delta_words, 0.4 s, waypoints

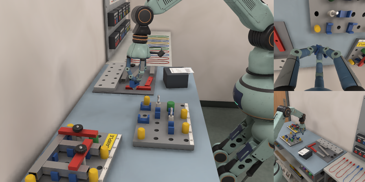R -2 385 977, -9 99 -11, -58 -14 -80, 5, tips 0 -17 147, 6 4 147, -7 4 147. Base. Camera 1370, 0 41 91, 100 0 0

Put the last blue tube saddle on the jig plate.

R right 51 down 20 near 136 tipnear 1 ccw 21 close 5t500506497i493496496m506497497 B500500500
